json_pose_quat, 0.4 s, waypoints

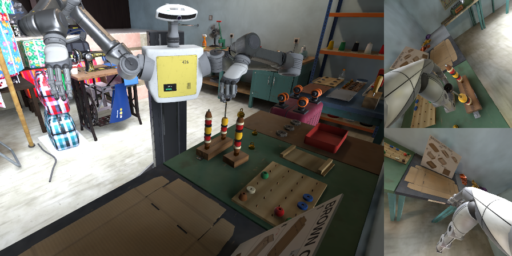R 424 -473 1079, 0 0 -100, 100 0 0, 104, tips 9 -10 133, 25 112 135, 7 113 135, -11 113 131. L 503 90 1007, 0 0 -100, -56 83 0, 13, tips 16 -30 122, 18 -71 123, 7 -47 75, -10 -44 67. Base. Camera 1252 -339 1305, -84 31 -44, 34 94 1
{"right": {"position": [0.424, -0.473, 1.079], "rotation": [0.002, -0.707, -0.707, 0.000], "gripper": 0.104, "thumb": [0.009, -0.010, 0.133], "index": [0.025, 0.112, 0.135], "middle": [0.007, 0.113, 0.135], "ring": [-0.011, 0.113, 0.131]}, "left": {"position": [0.503, 0.090, 1.007], "rotation": [0.001, -0.295, 0.956, -0.001], "gripper": 0.013, "thumb": [0.016, -0.030, 0.122], "index": [0.018, -0.071, 0.123], "middle": [0.007, -0.047, 0.075], "ring": [-0.010, -0.044, 0.067]}, "base": [0.000, 0.000, 0.000]}

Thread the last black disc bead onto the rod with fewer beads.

{"left": {"position": [0.502, 0.090, 1.002], "rotation": [0.001, -0.294, 0.956, -0.002], "gripper": 0.009, "thumb": [0.015, -0.033, 0.122], "index": [0.019, -0.069, 0.123], "ring": [-0.010, -0.044, 0.066]}}
